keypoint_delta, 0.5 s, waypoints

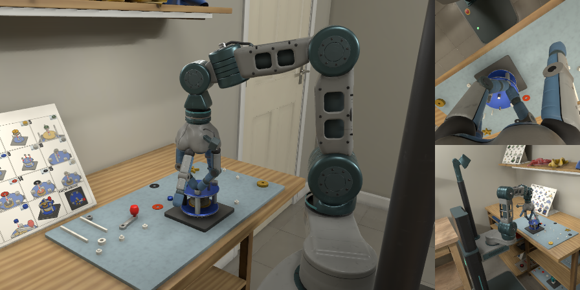R -39 393 851, 0 100 0, -93 0 36, 0, tips 0 -9 156, 109 0 150, 0 8 156, -99 0 156. Base. Camera 507, 1 32 95, 100 -2 0

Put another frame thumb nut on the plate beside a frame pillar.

R501501502480500482517500517t500510494i500500500m500484490r500500500 B500500500
